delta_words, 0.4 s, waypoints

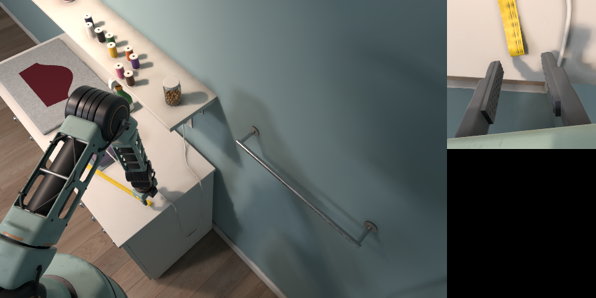R -242 1155 500, 0 100 0, 51 0 86, 40. Camera 2039, 4 84 54, 100 -4 0

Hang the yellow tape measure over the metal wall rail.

R left 24 down 41 away 6 tipright 1
